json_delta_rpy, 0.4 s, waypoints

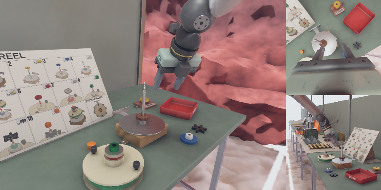R 564 -25 180, 45 -22 -87, -45 -89 0, 59. Camera 243 425 333, 64 -69 -32, -72 -69 6

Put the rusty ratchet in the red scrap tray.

{"arm": {"position": {"x": 51.8, "y": 37.0, "z": 38.2}, "rotation": {"roll": 0.0, "pitch": 0.2, "yaw": 4.7}}}
